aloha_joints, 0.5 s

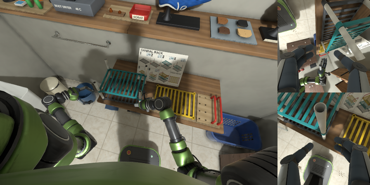R joints -26 -8 112 41 -75 78, 453 37 217, 50 22 -84, 43 -90 2, 54, tips 0 -36 145, 12 35 147, -12 35 146. L joints 56 6 85 78 -93 131, 439 407 224, 28 -72 -63, 90 -3 43, 54, tips 0 36 146, 12 -35 147, -12 -35 147. Torso joints 816. Base. Camera 98 11 984, 49 7 -87, 15 -99 0
[0.985, 0.102, 1.484, 1.363, -1.615, 2.289, 0.43, 0.000, 0.036, 0.146, 0.012, -0.035, 0.147, -0.012, -0.035, 0.147, -0.458, -0.145, 1.955, 0.708, -1.308, 1.354, 0.43, 0.000, -0.036, 0.145, 0.012, 0.035, 0.147, -0.012, 0.035, 0.146, 0.816, 0.000, 0.000, 0.000]

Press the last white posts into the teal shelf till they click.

[0.857, 0.115, 1.614, 1.182, -1.716, 2.138, 0.43, 0.000, 0.036, 0.145, 0.012, -0.035, 0.146, -0.012, -0.035, 0.146, -0.447, 0.108, 1.793, 0.704, -1.705, 1.669, 0.42, 0.000, -0.034, 0.145, 0.012, 0.033, 0.147, -0.012, 0.033, 0.146, 0.816, 0.000, 0.000, 0.000]
